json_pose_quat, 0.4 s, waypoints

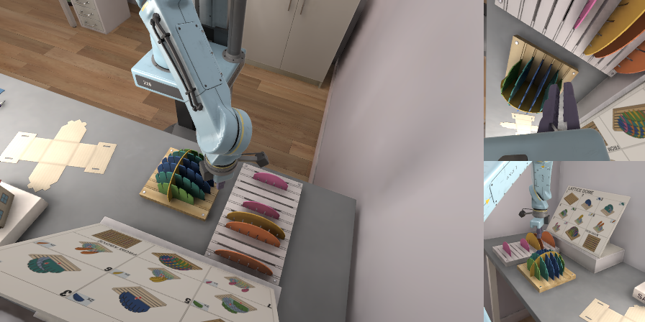R 503 355 917, 0 0 -100, 72 69 -1, 8. Camera 779 448 1447, -56 -10 -82, -33 94 11
{"arm": {"position": [0.503, 0.355, 0.917], "rotation": [0.001, -0.393, -0.919, 0.003], "gripper": 0.008}}

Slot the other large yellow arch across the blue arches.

{"arm": {"position": [0.520, 0.418, 0.917], "rotation": [-0.003, -0.593, -0.805, 0.000], "gripper": 0.009}}
